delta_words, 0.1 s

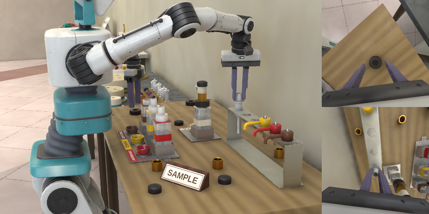R 270 362 1511, 1 98 18, -100 0 3, 22. L -135 490 1962, 0 100 0, 29 0 96, 76. Base. Camera 1364, -1 25 97, 100 3 0

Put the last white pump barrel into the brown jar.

R up 56 away 1 tipaway 0 close 21 L right 0 B500500500
